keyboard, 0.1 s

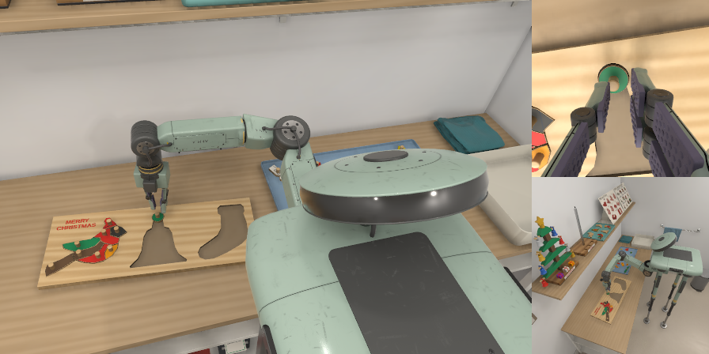R -259 903 756, 0 100 0, 100 0 3, 19. Base. Camera 976, 4 72 70, 100 -6 0

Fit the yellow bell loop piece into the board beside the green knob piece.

> d17 r3 w9
